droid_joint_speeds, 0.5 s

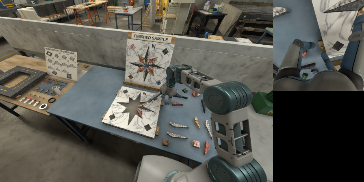R joints 50 -85 36 80 0 64 6, 543 133 74, 1 1 -100, 88 48 1, 34, tips 0 -26 157, 124 0 138, 0 27 157, -124 0 139. Torso joints 561. Base. Camera 16 187 693, 65 21 -73, 30 -95 0

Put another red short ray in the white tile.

[0.15, 0.27, 0.04, 0.04, 0.01, -0.06, 0.19, 0.79, 0.000, 0.000, 0.000, 0.000, 0.000, 0.000, 0.000, 0.000, 0.000, 0.000, 0.000, 0.000, 0.000, 0.000, 0.000, 0.000]
